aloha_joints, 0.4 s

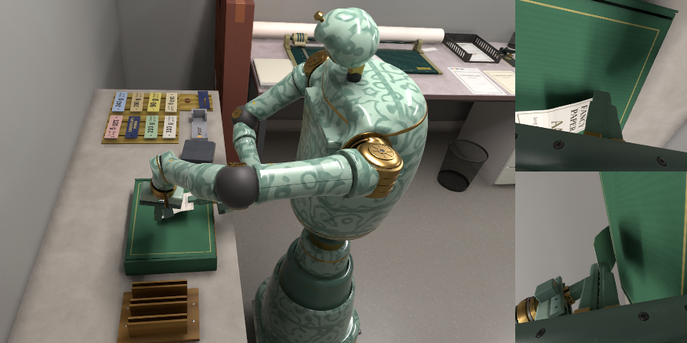R joints 54 14 -106 102 6 -119 54, 457 -9 939, 99 2 -16, -16 -1 -99, 0. L joints 99 15 -119 78 112 -60 -13, 552 61 946, 17 -15 -97, 99 0 17, 0. Torso joints 385. Base. Camera 436 915 1823, -14 -76 -63, -99 11 9
[1.729, 0.267, -2.086, 1.362, 1.948, -1.041, -0.227, 0.00, 0.940, 0.241, -1.854, 1.788, 0.100, -2.077, 0.936, 0.00, 0.385, 0.000, 0.000, 0.000]

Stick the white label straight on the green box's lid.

[1.727, 0.246, -2.087, 1.347, 1.962, -1.056, -0.212, 0.00, 0.942, 0.242, -1.858, 1.781, 0.102, -2.062, 0.936, 0.00, 0.385, 0.000, 0.000, 0.000]
